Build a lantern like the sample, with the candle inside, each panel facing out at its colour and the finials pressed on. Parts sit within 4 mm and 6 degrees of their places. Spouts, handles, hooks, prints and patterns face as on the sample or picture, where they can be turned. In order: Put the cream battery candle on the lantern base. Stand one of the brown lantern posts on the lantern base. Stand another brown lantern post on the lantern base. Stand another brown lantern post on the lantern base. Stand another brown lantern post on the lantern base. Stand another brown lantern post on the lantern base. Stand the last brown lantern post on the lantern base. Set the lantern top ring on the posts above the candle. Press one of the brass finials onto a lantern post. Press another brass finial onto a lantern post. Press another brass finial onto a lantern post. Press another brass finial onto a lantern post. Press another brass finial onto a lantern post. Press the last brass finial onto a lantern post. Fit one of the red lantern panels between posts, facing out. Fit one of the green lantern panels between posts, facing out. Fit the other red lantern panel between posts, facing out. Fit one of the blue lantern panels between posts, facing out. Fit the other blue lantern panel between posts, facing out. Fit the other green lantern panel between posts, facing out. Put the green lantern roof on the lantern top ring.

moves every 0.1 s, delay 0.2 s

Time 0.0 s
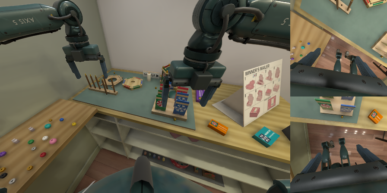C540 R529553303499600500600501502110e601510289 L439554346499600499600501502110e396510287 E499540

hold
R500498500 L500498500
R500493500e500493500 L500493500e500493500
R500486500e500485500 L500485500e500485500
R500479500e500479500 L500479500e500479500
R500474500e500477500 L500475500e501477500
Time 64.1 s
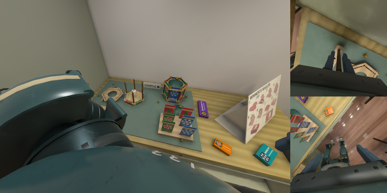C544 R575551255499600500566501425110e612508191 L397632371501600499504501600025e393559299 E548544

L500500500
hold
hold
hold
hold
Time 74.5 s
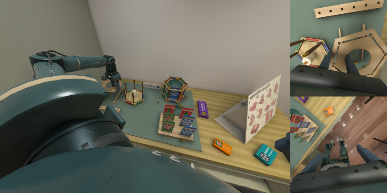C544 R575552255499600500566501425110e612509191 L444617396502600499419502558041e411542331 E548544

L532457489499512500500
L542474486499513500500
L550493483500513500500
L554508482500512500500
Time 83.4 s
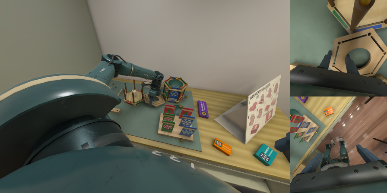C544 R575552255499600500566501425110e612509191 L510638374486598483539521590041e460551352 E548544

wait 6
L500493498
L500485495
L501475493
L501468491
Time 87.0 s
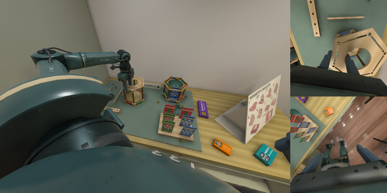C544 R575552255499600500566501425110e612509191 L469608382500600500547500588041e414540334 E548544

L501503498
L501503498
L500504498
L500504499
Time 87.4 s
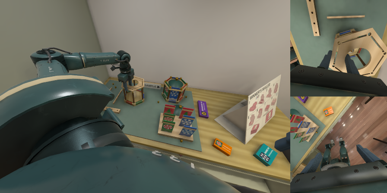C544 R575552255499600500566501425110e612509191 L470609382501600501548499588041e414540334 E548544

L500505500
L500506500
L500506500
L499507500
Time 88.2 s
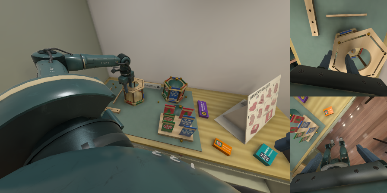C544 R575552255499600500566501425110e612509191 L470613382502600501547498588042e414540334 E548544

L500500500499500500500
hold
hold
L500500499
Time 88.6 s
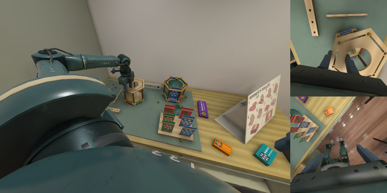C544 R575552255499600500566501425110e612509191 L470613382503600501547498588041e414540334 E548544

hold
hold
L499501500499500501500
L499503500499501502500
L498505499499501502500
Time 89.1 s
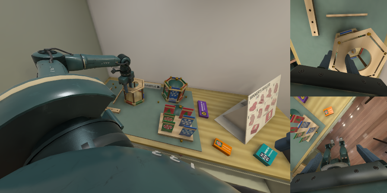C544 R575552255499600500566501425110e612509191 L470613382502600501547498588041e414540334 E548544

L498507499
L498508499
L500500500500500500500
L499500500499500501500
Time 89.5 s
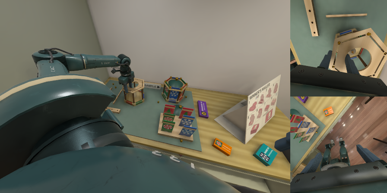C544 R575552255499600501566501425110e612509191 L470614382502600501548498588041e414540334 E548544

hold
hold
L500501500
hold
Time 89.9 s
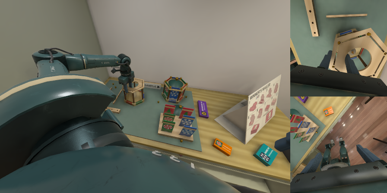C544 R575552255499600500566501425110e612509191 L470613382501600500548499588041e414540334 E548544

L500500499500500502500
L499495499501500507500
L499491499502500511500
L499489500503500513500
L498489500503500512500
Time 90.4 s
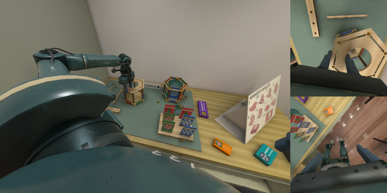C544 R575552255499600500566501425110e612509191 L469613381498600501548501588041e415540335 E548544

L497491500503500509500
L497495500502500505500
L499499500
L500502500500500501500
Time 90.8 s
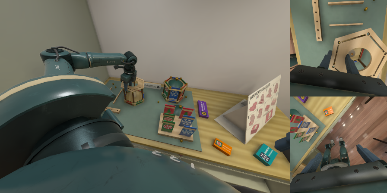C544 R575552255499600500566501425110e612509191 L468608381481598505548505588041e418540338 E548544

L500504500
L500503500
L500502500
hold
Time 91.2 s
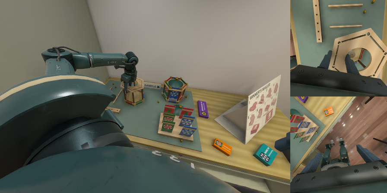C544 R575552255499600500566501425110e612509191 L468609381478597505548506588041e419540338 E548544

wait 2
L500500499
L502500499
L503500500
L504501501
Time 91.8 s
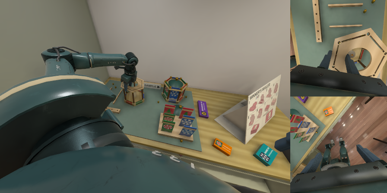C544 R575552255499600500566501425110e612509191 L468609381479598506547505588041e419540338 E548544

L503503501499500498500
L501505500497500496500
L499506500497500495500
L499505500497500494500
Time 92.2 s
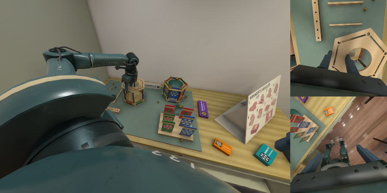C544 R575552255499600500566501425110e612509191 L469610381480598505548505588041e420540338 E548544

L499505500498500495500
L499504501498500497500
L500503500499500498500
hold
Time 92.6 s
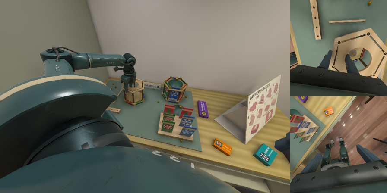C544 R575552255499600500566501425110e612509191 L469612381488599501548506588041e418541337 E548544

hold
L500499500
hold
L500501501501500499500
L501503501
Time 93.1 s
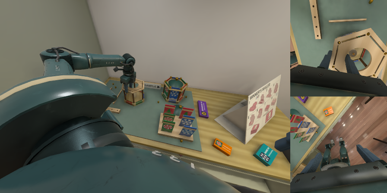C544 R575552255499600500566501425110e612509191 L469613381489599500548506588041e418541337 E548544

L500504501501500499500
L500504501
L500505500
L500505500
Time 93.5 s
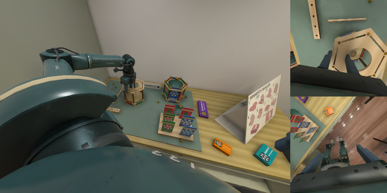C544 R575552255499600500566501425110e612509191 L469614382490600501548504588041e418541337 E548544

hold
L500500500
hold
hold
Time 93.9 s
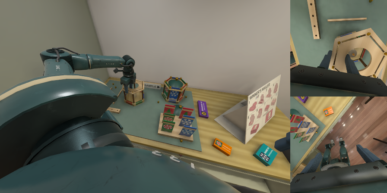C544 R575552255499600501566501425110e612509191 L469615382490600501548504588041e418541337 E548544

hold
hold
hold
L500500500500500500512
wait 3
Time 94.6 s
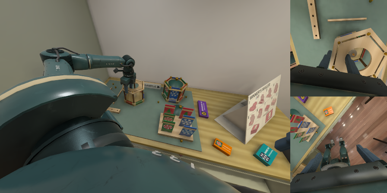C544 R575552255499600500566501425110e612509191 L469615382490600501548504588048e418541337 E548544

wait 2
L500494500
L500482500
L493471507500503501500
L482467520501508502500
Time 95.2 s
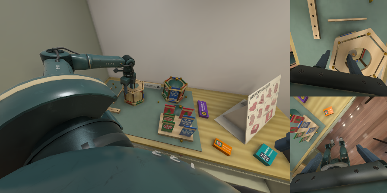C544 R575552255499600500566501425110e612509191 L469614382490600501548504588053e418541337 E548544

L471475533503514503481
L463493542505519505500
L460508546506521506500
L459515548506522505500
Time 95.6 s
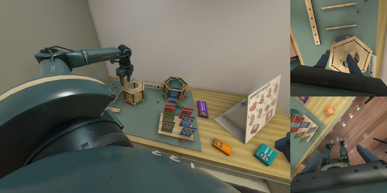C544 R575552255499600500566501425110e612509191 L463602390488599505558503582051e416540336 E548544

L460518547506523505500
L460520546507523504500
L463525544508523503500
L467532541508522503500
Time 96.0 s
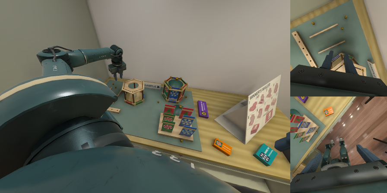C544 R575552255499600500566501425110e612509191 L446607409485597517580502560034e417540337 E548544

L474541535507520502500
L482548525506516501500
L489546514505511501500e521517511
L495537506e519514508
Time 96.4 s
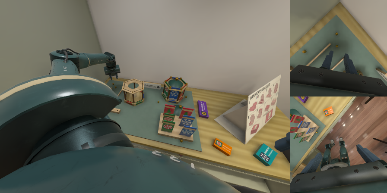C544 R575552255499600501566501425110e612509191 L431622428490594532596500530034e425546342 E548544

L499522502
L500510500
hold
hold
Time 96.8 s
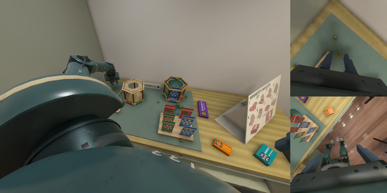C544 R575552255499600500566501425110e612509191 L429635430492593535597500523034e431550344 E548544

hold
L501512501500500500493
L501522501
L500524501
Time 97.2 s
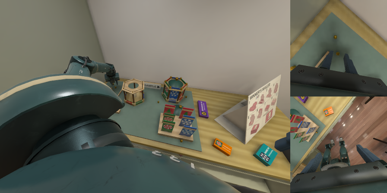C544 R575552255499600500566501425110e612509191 L429635431492593536597500523034e431550344 E548544

L499519500
L499510500
L500503500
hold
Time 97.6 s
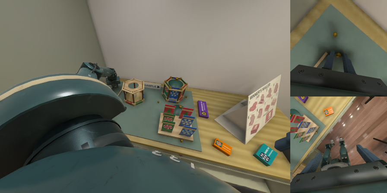C544 R575552255499600500566501425110e612509191 L429645431492593536597500523027e438558345 E548544

L500500500500500500473
L500500500
hold
hold
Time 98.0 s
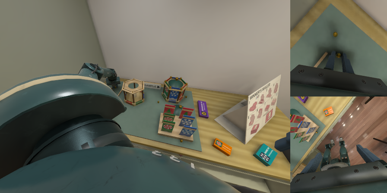C544 R575552255499600500566501425110e612509191 L429645431492593536597500523017e438558345 E548544

hold
hold
L502487499
L505474497
L511463492
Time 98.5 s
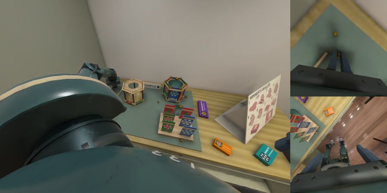C544 R575552255499600500566501425110e612509191 L429644431492593536597500523013e438558345 E548544

L519459485
L524457480
L530456475
L534456472
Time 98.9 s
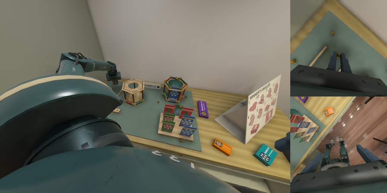C544 R575552255499600500566501425110e612509191 L436627425492593536597500523013e422543340 E548544

L536455471
L536459470
L537465468
L531481474
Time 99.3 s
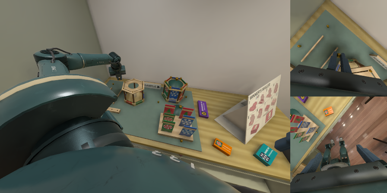C544 R575552255499600500566501425110e612509191 L449610414492593536597500523013e415541334 E548544

L519503485
L507514494
L502510499
hold
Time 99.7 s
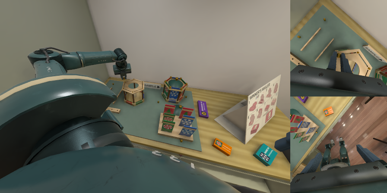C544 R575552255499600500566501425110e612509191 L459606405491593536597500523013e413540333 E548544

hold
hold
L500504500
L500507501
L500509501
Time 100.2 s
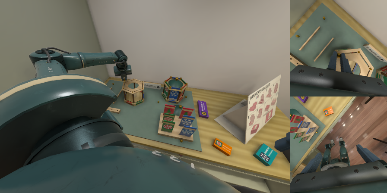C544 R575552255499600500566501425110e612509191 L460606405492593535597500523013e413540333 E548544

L500509500
hold
L500502500
hold
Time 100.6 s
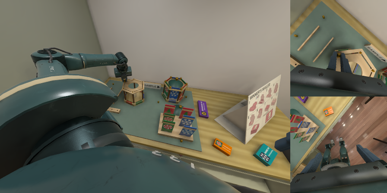C544 R575552255499600500566501425110e612509191 L459610405492593535597500523013e414540334 E548544

hold
L500504500
L499508500
L499511499499500500500
L498514499497500501500
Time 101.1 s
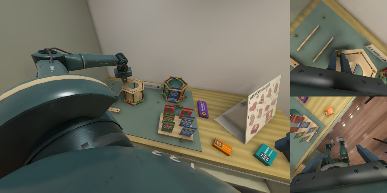C544 R575552255499600500566501425110e612509191 L460611405492593535597500523013e414540334 E548544

L498515499
hold
hold
L499506499499500500500
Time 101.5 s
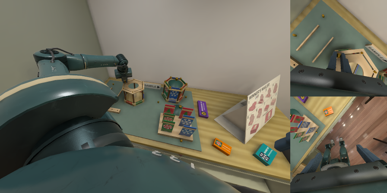C544 R575552256499600501566501425110e612509192 L460612406491593535597500523013e414540335 E548544

L500500500500500500500
L501499501
hold
hold
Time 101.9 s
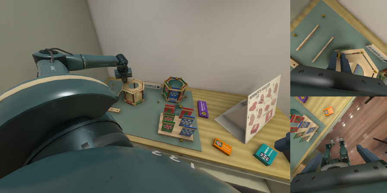C544 R575552255499600500566501425110e612509191 L460612405491593535597500523013e414540334 E548544

hold
L500499500501500500512
hold
hold
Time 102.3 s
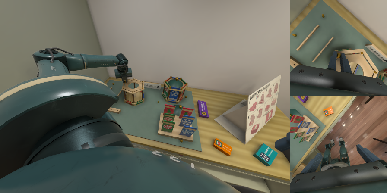C544 R575552255499600500566501425110e612509191 L460612405491593535597500523013e414540334 E548544

L500500500
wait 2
L500498500
L500489500
L497479500500499500509
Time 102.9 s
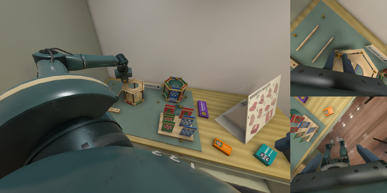C544 R575552255499600500566501425110e612509191 L460611405491593536597500523025e414540334 E548544

L484475499499494499500
L467478498498487499500
L453496497497477499500
L447515497496469498500
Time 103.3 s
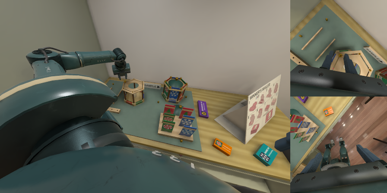C544 R575552255499600500566501425110e612509191 L455603405490593535596500529034e412540332 E548544

L444527496496466498500e495503495
L446529496496466498500
L446529496497466497500
L448529496498466496500
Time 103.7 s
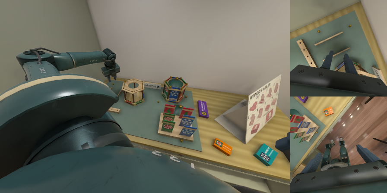C544 R575551255499600500566501425110e612508191 L433608403480595522574500567034e408539329 E548544

L448531496498466496500
L451533496498467496500
L457536497498473496500
L465536498499481497500
